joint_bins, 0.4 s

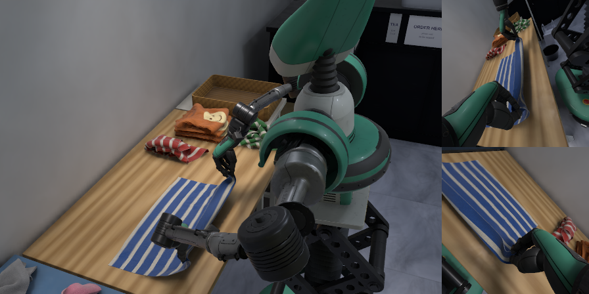R joints 51 55 -70 138 43 -84 66, 318 -93 97, -29 0 -96, 94 21 -28, 0, tips 16 45 123, 22 55 126, 5 51 125, -12 47 122, -27 49 109. L joints 46 101 -70 126 119 -38 -66, 314 296 99, 0 -1 -100, -37 93 -1, 0, tips 16 -41 123, 17 -56 124, 7 -45 63, -10 -43 56, -22 -42 51. Torso joints 280. Base. Camera -93 1025 978, 31 -78 -55, -94 -35 -3

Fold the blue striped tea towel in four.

129 127 128 127 127 127 128 0 128 128 128 128 128 128 128 128 128 128 128 128 128 128 128 128 126 129 127 126 128 130 0 128 128 128 128 128 128 128 128 128 128 128 128 128 128 128 128 128 128 128
